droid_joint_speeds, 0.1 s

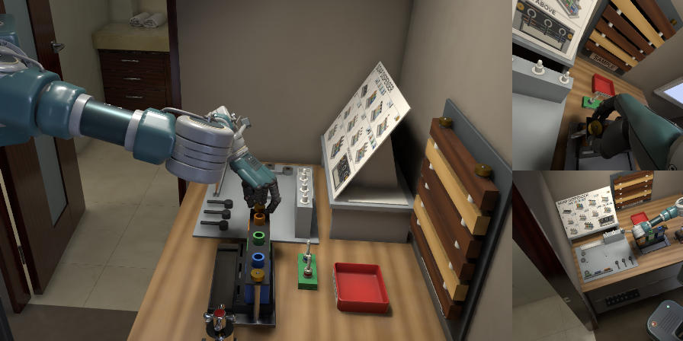R joints 74 33 -98 96 42 -95 122, 565 -136 141, 0 0 -100, 61 -80 0, 30, tips 14 25 124, 24 70 125, 6 70 125, -9 40 63, -21 39 57. Torso joints 857. Base. Camera 125 -987 750, 40 79 -47, 90 -44 2

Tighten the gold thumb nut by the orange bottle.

[0.19, 0.58, -0.32, 0.45, -0.38, 1.43, -1.54, 0.66, 0.000, 0.000, 0.000, 0.000, 0.000, 0.000, 0.000, 0.000, 0.000, 0.000, 0.000, 0.000, 0.000, 0.000, 0.000, 0.001, 0.000, 0.000, 0.00]
